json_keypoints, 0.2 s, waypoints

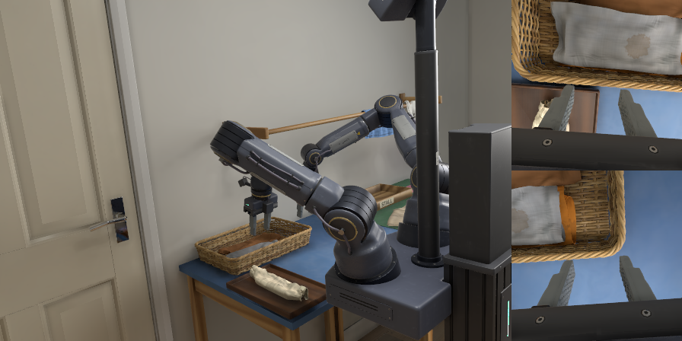R 517 -108 141, 22 1 -98, 1 -100 -1, 50. L 516 117 142, 22 -2 -98, 0 -100 2, 50. Base. Camera -588 1009 631, 76 -62 -20, -64 -76 -9
{"right": {"points": [490.4, -109.3, 258.0, 516.6, -72.9, 141.3, 517.2, -143.4, 140.7]}, "left": {"points": [489.8, 119.7, 258.8, 515.7, 81.7, 142.5, 515.8, 151.8, 140.8]}, "base": [0.0, 0.0, 0.000]}

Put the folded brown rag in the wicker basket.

{"right": {"points": [465.1, -116.1, 263.6, 490.7, -79.8, 146.7, 491.3, -150.2, 146.2]}, "left": {"points": [464.5, 115.9, 263.4, 489.6, 77.8, 147.0, 489.8, 147.9, 145.2]}, "base": [0.4, 0.4, 0.000]}
